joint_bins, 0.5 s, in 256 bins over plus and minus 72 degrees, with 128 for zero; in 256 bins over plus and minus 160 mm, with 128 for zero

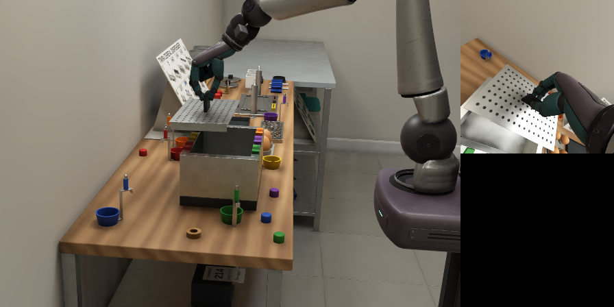R joints 12 16 -16 92 29 42 -42, 564 -166 247, 1 -1 -100, 100 -1 1, 3, tips 15 38 125, 23 57 125, 7 56 126, -10 43 56, -22 42 51. Torso joints 583. Base. Camera 376 1267 593, 8 -94 -33, -99 -10 3

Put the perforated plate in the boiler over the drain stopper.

133 126 130 141 137 119 114 0 128 128 128 128 128 128 128 128 128 128 128 128 128 128 128 128 128 128 128
